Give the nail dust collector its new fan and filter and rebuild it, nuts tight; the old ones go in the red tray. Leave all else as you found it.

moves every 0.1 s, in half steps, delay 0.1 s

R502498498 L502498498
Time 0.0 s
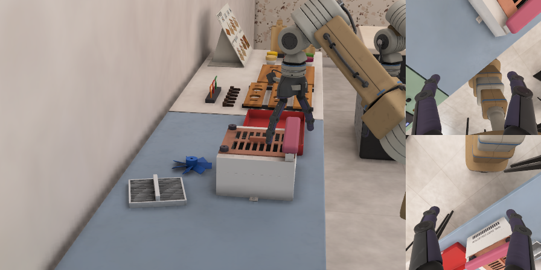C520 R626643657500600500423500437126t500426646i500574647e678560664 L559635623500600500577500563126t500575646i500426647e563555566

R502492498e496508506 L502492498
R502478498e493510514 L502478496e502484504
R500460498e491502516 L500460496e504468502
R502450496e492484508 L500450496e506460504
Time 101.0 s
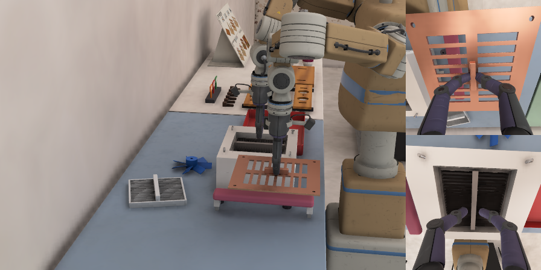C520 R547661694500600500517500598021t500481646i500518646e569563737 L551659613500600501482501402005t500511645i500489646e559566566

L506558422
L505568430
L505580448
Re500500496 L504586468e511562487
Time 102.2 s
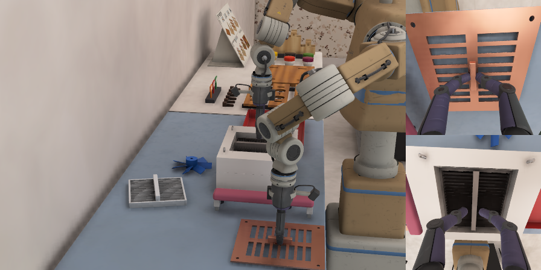C520 R547661694500600500517500598021t500481646i500518646e568563737 L552694596500600500482500402006t500511645i500489646e566589557

Lt500503500i500497500
Lt500505500i500496500
Lt500507500i500494500
hold
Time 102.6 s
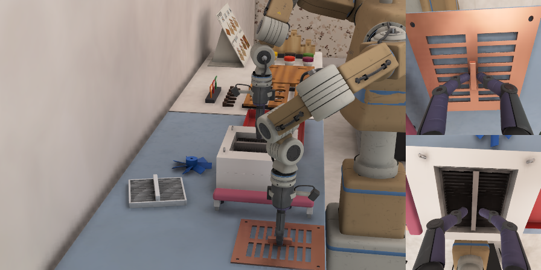C520 R547661694500600500517500598021t500481646i500518646e568563737 L552694596500600500482500402015t500516646i500484646e566589557

Lt500503500
hold
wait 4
R504498506 L504498506
hold
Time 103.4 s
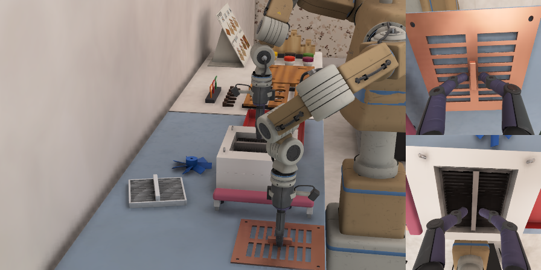C520 R547661694500600500517500598021t500481646i500518646e568563737 L552694596500600500482500402022t500520646i500481647e566589557

hold
hold
R504504502 L502496500
R504512502
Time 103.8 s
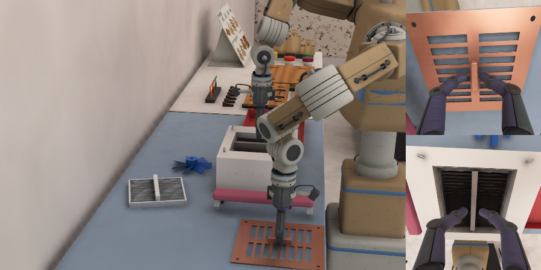C520 R547662695500600500517500598021t500481646i500518646e568563738 L552694597500600500482500402022t500520646i500481647e566589557

R504522502
R502528502
R502524502
R502514502
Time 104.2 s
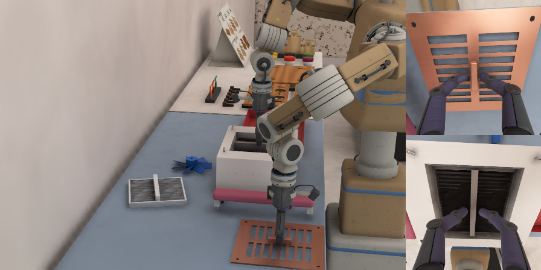C520 R547667695500600500518500598021t500481646i500518646e567567737 L552694597500600500482500402022t500520646i500481647e566589557

R504508502e496520502
R504504500t500505500i500496500e496518504
hold
R502500502t500506500i500496500
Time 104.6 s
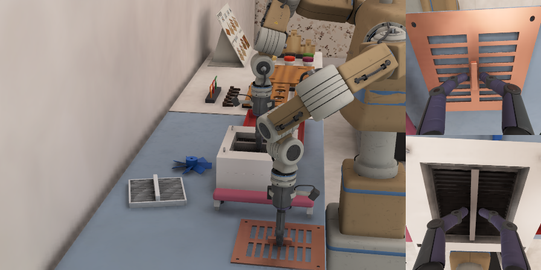C520 R547669695500600500517500598016t500484646i500516646e567570737 L552694597500600500482500402022t500520646i500481647e566589557

Rt500506500i500496500
Rt500505500i500496500
Rt500500499i500496500
Rt500504498i500495498
Rt500510495i500486494
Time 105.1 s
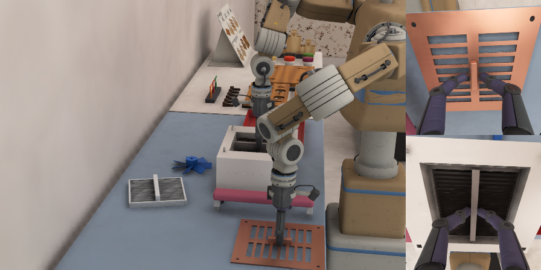C520 R547669695500600500517500598008t500488646i500513646e567570737 L552694597500600500482500402022t500520646i500481647e566589557

Rt500517493i500479490
Rt500517492i500478489
Ri500478489
R504496502
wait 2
R502488502 L502492502
R502478502 L502486502
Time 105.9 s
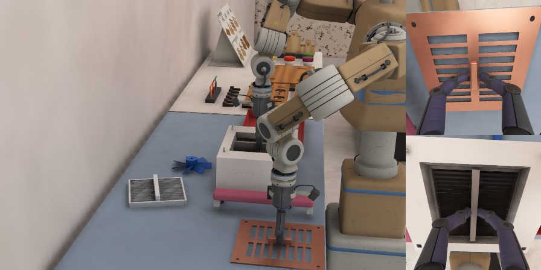C520 R547668695500600500517500598006t500490646i500512646e567569737 L552694597500600500482500402022t500520646i500481647e566589557

R504468502 L502478502
R504458502 L502466502
R502444502 L502442510
R504438508 L503422524
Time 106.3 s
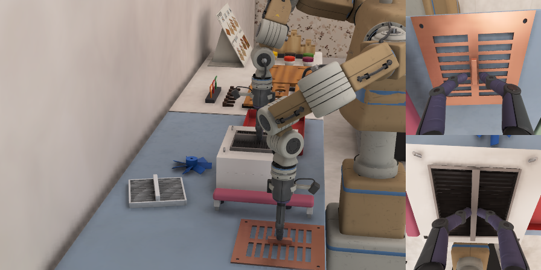C520 R547660695500600500518500598006t500490645i500512646e568563739 L552686597500600501482501402022t500520646i500481647e567586555

R512448535 L502420546
R521466565e503482526 L499428568e452460548
R526480587 L498440588e436458573
R527492597 L497454594e438468581
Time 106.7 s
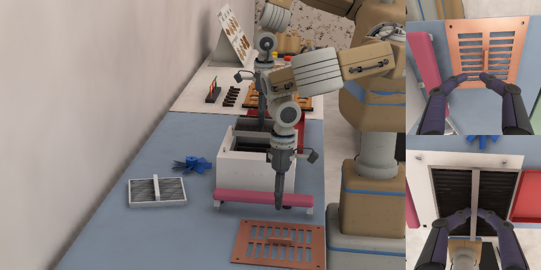C520 R550652707500600500517500598006t500490645i500512646e570556752 L551671611499600500482500402022t500520646i500481647e558577565

R529498598 L499460596
R529498594 L499462594
R529498594 L499462596e461456598
R529500596 L499462598e469454601
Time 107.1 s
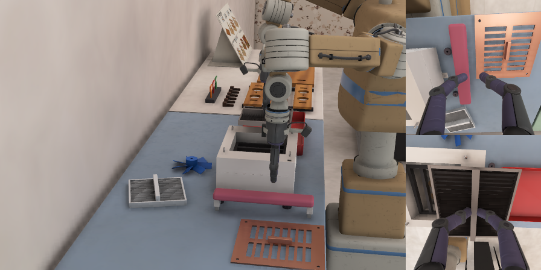C520 R556652728500600499517501598006t500490645i500512646e574555772 L550663632500600500483500402022t500520646i500481647e547569585

R527500595 L497466598e479468595
R529500598 L497472602
R527502595 L499482600
R529506596502498500500 L499488602
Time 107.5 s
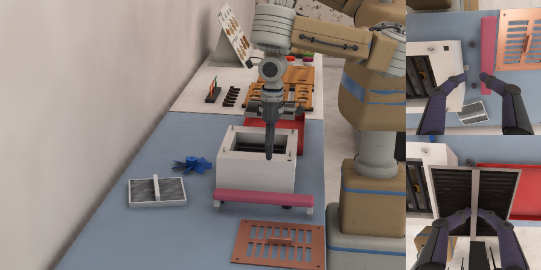C520 R561653749500600499517501598006t500490645i500512646e584555790 L549658654500600500482500402022t500520646i500481647e543564606

R528520589 L497496602
R524538579e541544560 L497498600
R519560561e524562545 L497500598
R512576539e509574530 L497502596
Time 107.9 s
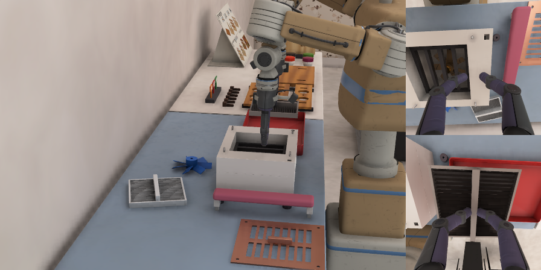C520 R566662767500600500517501599006t500490645i500512646e593564804 L548657676500600499482500402022t500520646i500481647e545566628

R507586520 L498508590
R504586506t500515493i500477488e488572501 L498512578
R502574500e490566500 L499512552e514512539
R502558496 L499510528e516506535
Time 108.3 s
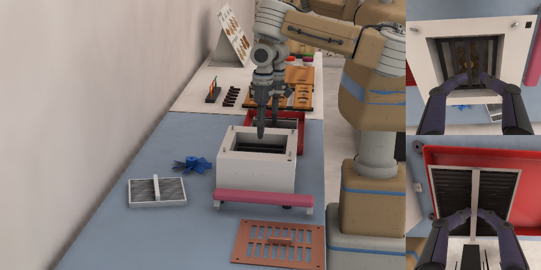C520 R567681770500600500517500599006t500490646i500512646e592580806 L547660693500600500483500402022t500520646i500481647e550569644

R502540496 L499504512e509500518
R502528496 Le504504508
R502518498
R502512498t500511495i500482492 L502498496
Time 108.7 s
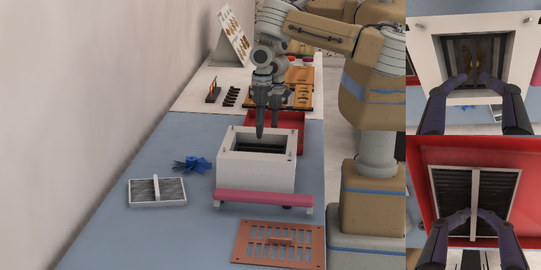C520 R567689770500600500517500599006t500490646i500512646e590585805 L547661695500600500482500402022t500520646i500481647e551569646

R502504498500500500500t500504499i500494498
Rt500499500i500501500
Rt500497500i500503500
Rt500495500i500505500
